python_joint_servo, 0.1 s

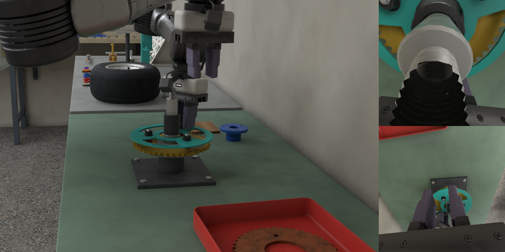R joints 83 58 -71 105 90 -104 -58, 504 -334 271, 0 0 -100, -97 -23 0, 23. L joints 83 6 -96 86 86 -80 -48, 486 -81 110, -4 -5 -100, -78 63 0, 23. Torso joints 371. Base. Camera 419 -1238 418, 7 96 -27, 100 -6 3
right.servo_j([1.455, 1.019, -1.231, 1.827, 1.569, -1.822, -1.011])
right.gripper.move(0.023)
left.servo_j([1.446, 0.101, -1.684, 1.500, 1.506, -1.391, -0.842])
left.gripper.move(0.023)
torso.move(0.371)
base.move(0.000, 0.000, 0.000)

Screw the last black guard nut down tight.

right.servo_j([1.454, 1.019, -1.231, 1.827, 1.567, -1.820, -1.011])
left.servo_j([1.437, 0.119, -1.678, 1.551, 1.460, -1.381, -0.324])
torso.move(0.372)
